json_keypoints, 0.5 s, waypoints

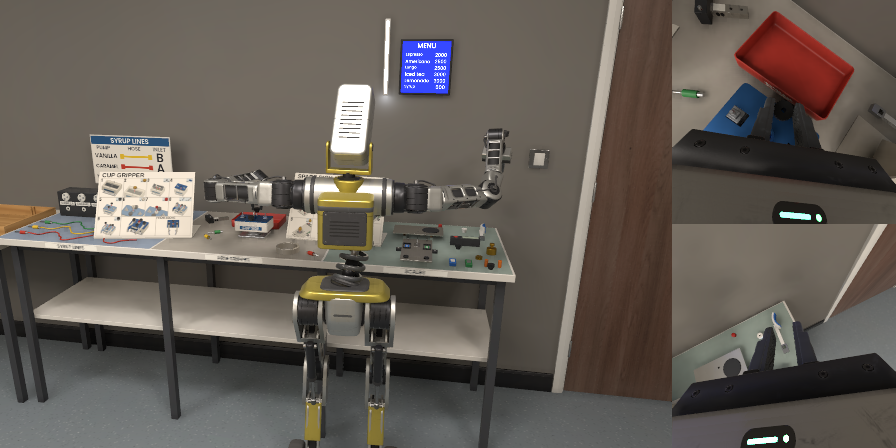R 554 -587 1184, 65 -24 -72, -34 -94 0, 24. L 567 446 980, 62 23 -75, 34 -94 0, 26. Base. Camera -1668 -116 1591, 95 9 -29, 9 -100 1
{"right": {"points": [475.3, -558.1, 1270.3, 561.2, -566.0, 1184.0, 546.0, -607.6, 1184.1]}, "left": {"points": [492.3, 418.8, 1069.9, 574.6, 424.9, 979.8, 558.9, 467.6, 979.9]}, "base": [0.0, 0.0, 0.000]}

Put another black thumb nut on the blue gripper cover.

{"right": {"points": [475.1, -558.4, 1270.5, 560.9, -566.2, 1184.2, 545.8, -607.9, 1184.3]}, "left": {"points": [491.9, 418.0, 1062.2, 572.5, 428.9, 972.1, 560.2, 462.2, 972.2]}}
